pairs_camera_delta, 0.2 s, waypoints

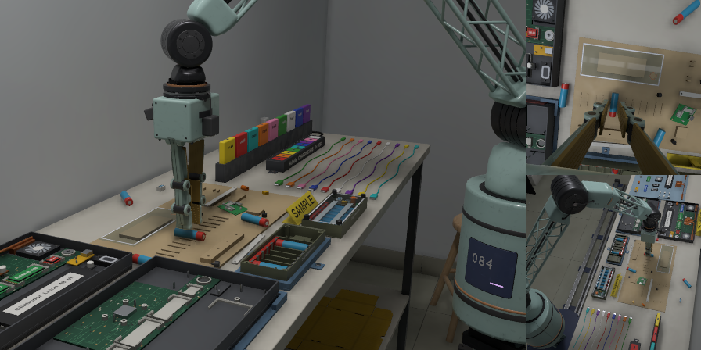R -148 80 1232, -2 96 28, 40 -25 88, 25. Base. Camera 1299, 2 -96 -28

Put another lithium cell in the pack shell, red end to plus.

position x=+0 y=+2 z=+1 rotation rx=+0.0 ry=-0.1 rz=+0.0 | base forward=+0 left=+0 turn_left=+0.0
